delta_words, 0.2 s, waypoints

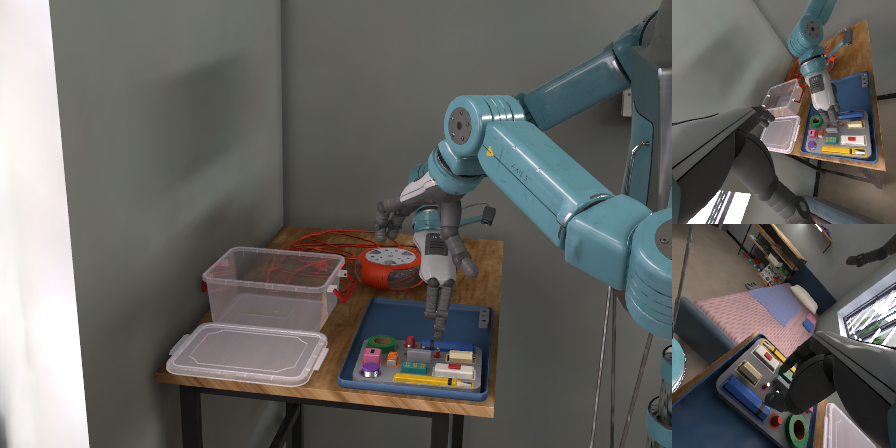R 158 531 1189, -1 100 -3, -14 -3 -99, 22, tips 15 21 125, 15 73 126, 7 43 74. L 118 374 1031, 0 100 0, 56 0 -83, 96, tips 15 36 106, 21 -129 107, 4 -130 108. Base. Camera 598, 0 30 95, 100 -1 0

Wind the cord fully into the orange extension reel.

R right 2 up 1 away 5 cw 9 open 4t500497500i500501500m500500500 Lt500500501m500500500
